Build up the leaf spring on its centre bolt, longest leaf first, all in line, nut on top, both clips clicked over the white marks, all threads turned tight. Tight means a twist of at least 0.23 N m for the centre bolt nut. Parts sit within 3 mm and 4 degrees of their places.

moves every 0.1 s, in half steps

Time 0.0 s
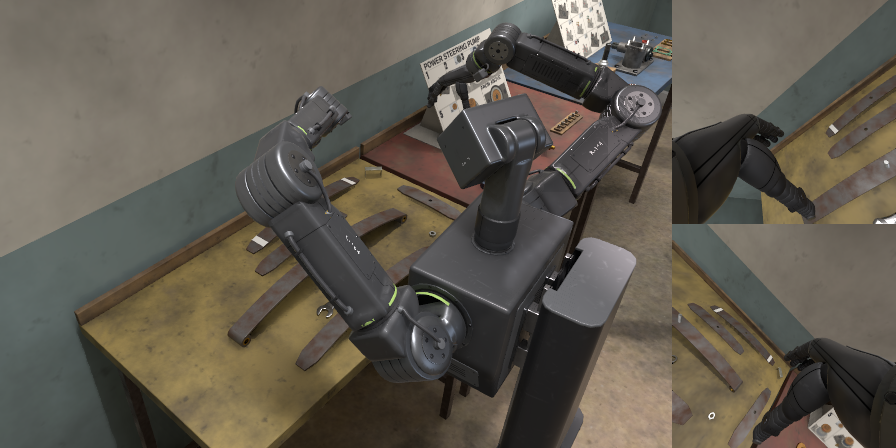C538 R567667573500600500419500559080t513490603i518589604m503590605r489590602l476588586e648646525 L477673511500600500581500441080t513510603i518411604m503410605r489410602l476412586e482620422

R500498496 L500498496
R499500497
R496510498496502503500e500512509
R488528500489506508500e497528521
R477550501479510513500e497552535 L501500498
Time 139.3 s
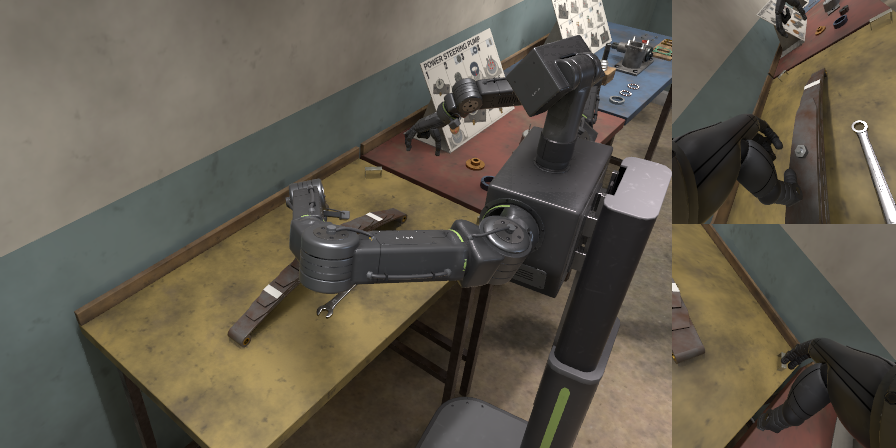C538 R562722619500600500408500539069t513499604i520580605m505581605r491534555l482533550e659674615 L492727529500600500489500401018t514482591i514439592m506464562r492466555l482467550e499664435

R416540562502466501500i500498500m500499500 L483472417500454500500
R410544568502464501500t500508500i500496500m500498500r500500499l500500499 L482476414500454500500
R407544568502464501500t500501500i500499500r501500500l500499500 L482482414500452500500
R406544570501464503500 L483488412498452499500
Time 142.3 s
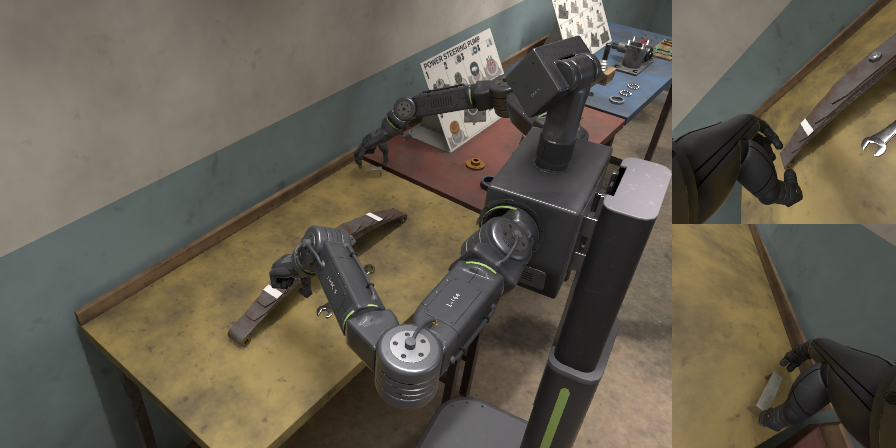C538 R529751644500600500400500494061t513503604i520576605m505576605r491534556l482533550e615681620 L480720475500600500580500440018t514482591i514439592m506464562r492466555l482467550e528677391

R504532498t500505500i500494500m500495500
R503518499t500505500i500494500m500495500
Rt500505500i500494500m500495500
Rt500505500i500495500m500495500
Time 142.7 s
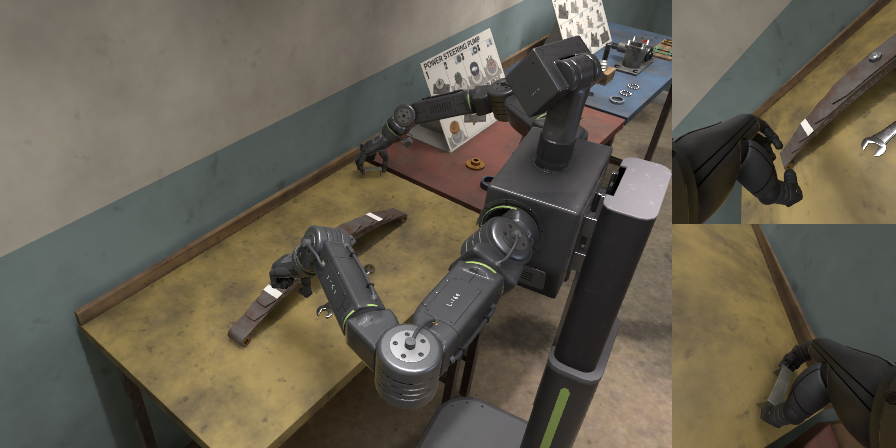C538 R529755644500600500400500494050t513507604i520570605m505571605r491534556l482533550e615684620 L480720475500600500580500440018t514482591i514439592m506464562r492466555l482467550e528677391

Rt499500500i500499500m500495500
Rt500501500m500499500
Rt501512499i500495500m500496499r500500499l500500499
Rt502524497i499489499m500492498r500500497l501500498
Rt502529494i499486498m500488497
Rm499487497l501500498
Rt502528494i499484498m499486497r500500498l501500498
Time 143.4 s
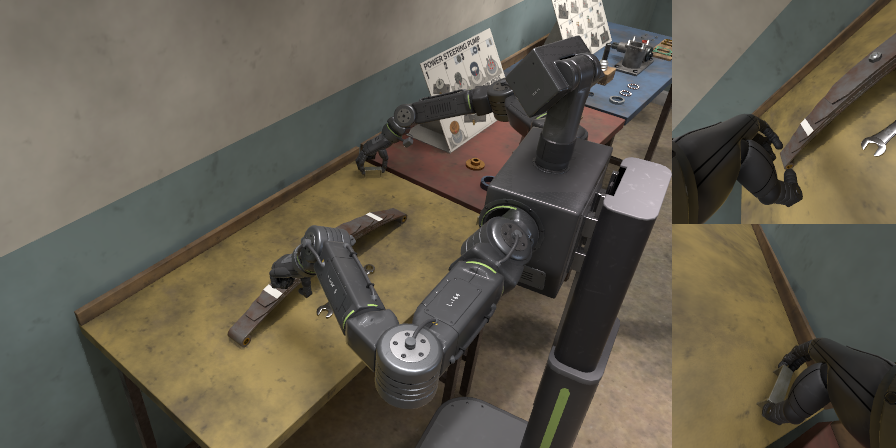C538 R529755644500600500400500494046t513510604i520569605m505569605r492534553l482533548e615684620 L480720475500600500580500440018t514482591i514439592m506464562r492466555l482467550e528677391

Rr500500498
Rr500500498l500500498
hold
R506488492500502500500r500500498l500500498e503486502
R515468481500506500500e523466505
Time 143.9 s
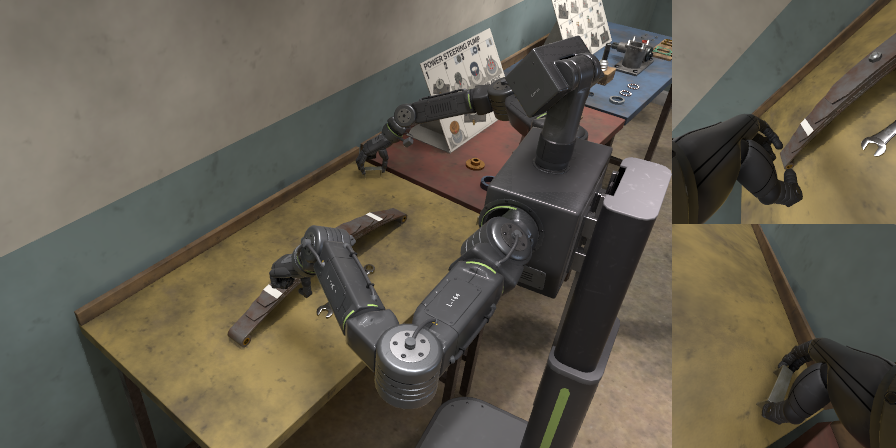C538 R529755644500600500400500494046t513510605i520568605m505568605r492534551l482533546e615683620 L480720475500600500580500440018t514482591i514439592m506464562r492466555l482467550e528677391

R531454463500516500500e547444509
R553450437500526500500r500501498l500501498e572438507
R569454414500534500500e590450504
R577456402498536499500e597470499
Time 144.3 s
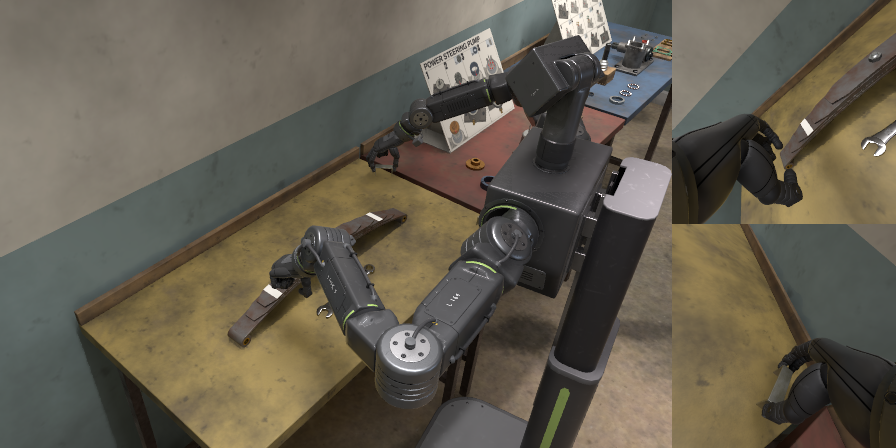C538 R538747633501600501400501510046t513510605i520568605m505568605r492535548l482534543e626674621 L480720475500600500580500440018t514482591i514439592m506464562r492466555l482467550e528677391

R578456400497538501500
R578456400499540502500r500501499l500501500
R577456402499540502500
R577456402500540500500
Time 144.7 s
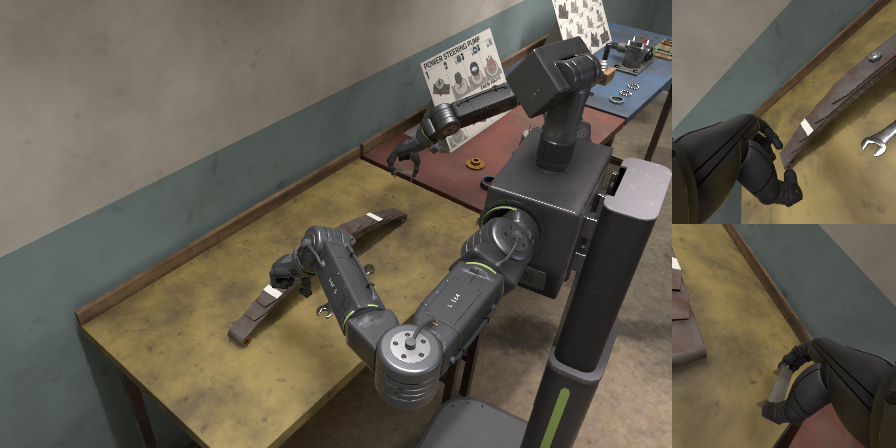C538 R549740618500600500404500529046t513510605i520568605m505568605r492535547l482535543e643673620 L480720475500600500580500440018t514482591i514439592m506464562r492466555l482467550e528678391

R573458407500538500500
R568462415500536500500
R553470434500528500500
R533482462
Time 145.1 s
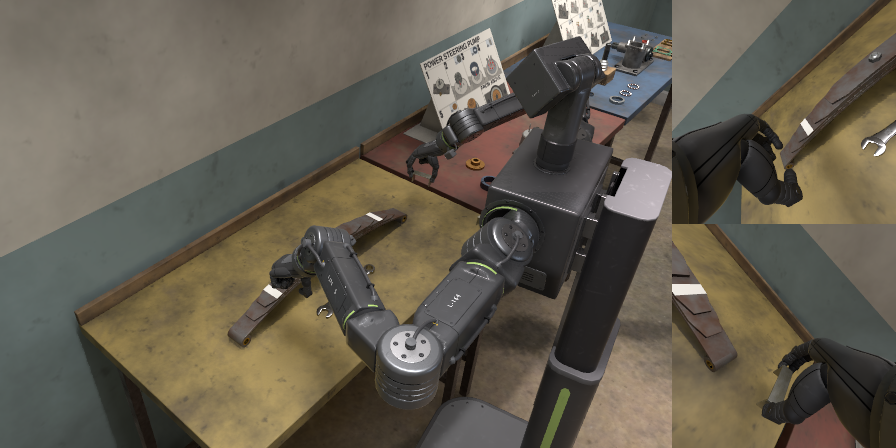C538 R560734603499600500413499548046t513510605i520568605m505568605r492535547l482535543e651675617 L480720475500600500580500440018t514482591i514439592m506464562r492466555l482467550e528678392

hold
hold
R503500499499500497500
hold
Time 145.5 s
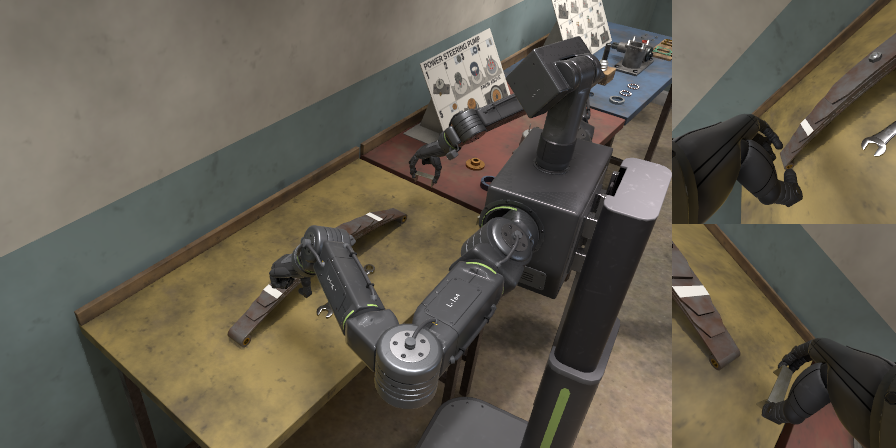C538 R562733601500600500414500551046t513510605i520568605m505568605r492535547l482535543e652675617 L480720475500600500580500440018t514482591i514439592m506464562r492466555l482467550e528677392

hold
hold
B498505498
B495515495
B491526492
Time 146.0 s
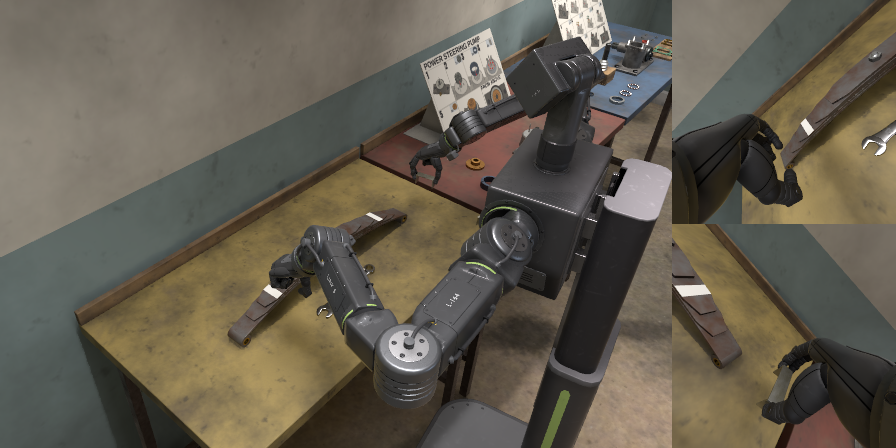C538 R562733601500600500414501551046t513510605i520568605m505568605r492535547l482535543e652675614 L479720475500600500579500439018t514482591i514439592m506464562r492466555l482467550e527678389

B488536489
B486544486
B484551483
B482557481
